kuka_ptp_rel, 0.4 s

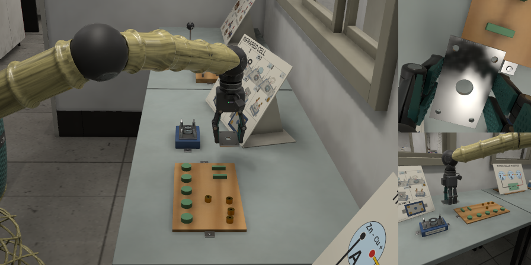R joints 118 11 56 76 -55 -72 -37, 850 51 88, 1 0 -100, -100 3 -1, 58. Torso joints 468. Camera 681 -1275 728, 6 90 -43, 100 -5 2

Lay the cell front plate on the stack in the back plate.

PTP_REL {A1 1.99, A2 -4.40, A3 1.81, A4 4.41, A5 1.11, A6 1.82, A7 7.76}
GRIP(47.9)
SET_torso({t1 1.3})
